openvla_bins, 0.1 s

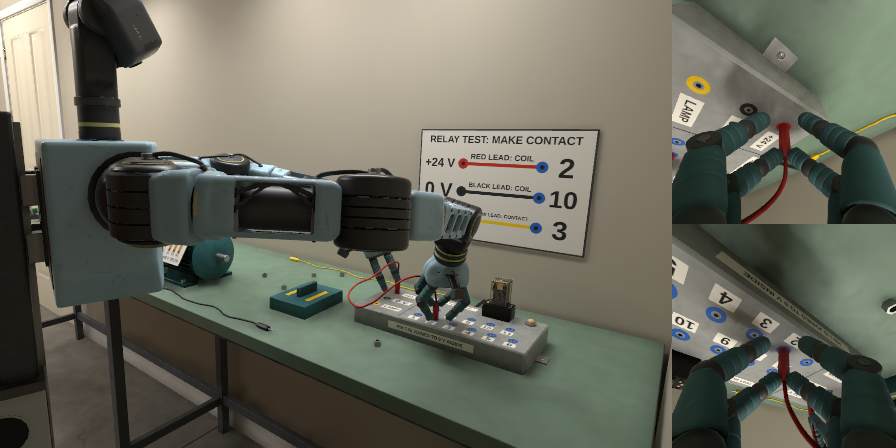R 210 173 918, -3 82 57, -100 0 -4, 24, tips 19 -20 131, 19 20 131, -19 10 128, -19 -10 128. L 132 139 1092, 38 90 23, -3 -24 97, 24, tips 19 20 131, 19 -20 131, -19 -8 127, -19 11 128. Base. Camera 413, 2 -98 -19

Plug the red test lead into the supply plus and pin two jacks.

128 128 128 128 128 128 55 128 128 128 128 128 128 128 130 128 128 126 128 128 128 128 128 128 128 55 128 128 128 128 128 128 128 126 128 128 129 128 128 128 128
